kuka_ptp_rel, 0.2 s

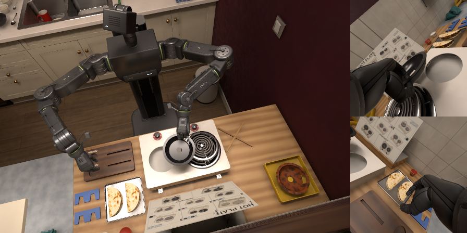R joints 100 58 -93 84 96 -63 20, 601 -287 1062, -12 18 -98, 98 20 -9, 14, tips 13 21 104, 13 58 105, 5 37 63, -8 34 56, -18 33 50. L joints 109 51 -111 118 51 -47 66, 558 130 1040, 24 -8 -97, -90 34 -26, 0, tips 14 -31 90, 16 -42 92, 6 -38 52, -8 -36 48, -18 -34 43. Torso joints 715. Base. Camera 999 54 2030, -50 7 -87, 24 97 -6

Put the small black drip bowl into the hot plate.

R: PTP_REL {A1 0.07, A2 -0.02, A3 0.01, A4 0.01, A5 0.00, A6 -0.08, A7 0.04}
R: GRIP(13.3)
L: PTP_REL {A1 -1.39, A2 -5.10, A3 0.17, A4 -2.58, A5 0.76, A6 3.79, A7 -2.19}
L: GRIP(0.4)
